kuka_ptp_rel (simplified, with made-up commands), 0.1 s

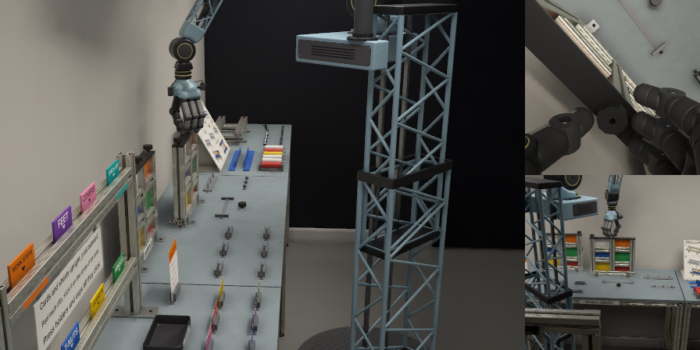R joints -8 62 27 99 -50 32 -113, 650 307 1107, 0 -1 -100, -100 1 0, 37, tips 0 -31 176, 30 29 178, 0 30 178, -30 29 178. Torso joints 925. Base. Camera -1246 1716 1621, 70 -66 -28, -69 -73 1

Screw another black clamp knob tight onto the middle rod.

PTP_REL {A1 0.05, A2 0.15, A3 0.38, A4 -0.14, A5 -0.88, A6 0.49, A7 -2.63}
GRIP(23.7)
SET_thumb({thumb_x 0.0, thumb_y 3.2, thumb_z 0.0})
SET_index({index_x 0.0, index_y -3.3, index_z 0.0})
SET_middle({middle_x 0.0, middle_y -3.1, middle_z 0.0})
SET_ring({ring_x 0.0, ring_y -3.1, ring_z 0.0})
